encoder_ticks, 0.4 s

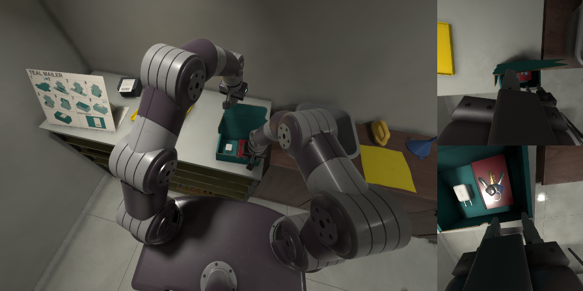R joints -18 7 73 75 -11 17 29, 406 -86 938, 16 0 -99, -2 -100 0, 48. L joints -19 27 14 83 -1 38 1, 547 25 1145, 30 -9 -95, -31 -95 -1, 0. Torso joints 816. Base. Head 9 59. Camera 7 10 1676, 51 8 -86, 15 -99 0
1838,2130,2877,2901,1929,2237,2380,48,1834,2350,2211,2990,2039,2484,2060,0,816,0,0,2048,2147,2718

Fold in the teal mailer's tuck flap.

1841,2152,2878,2892,1937,2231,2365,48,1819,2283,2250,3082,2041,2418,2052,1,815,0,0,2048,2147,2718
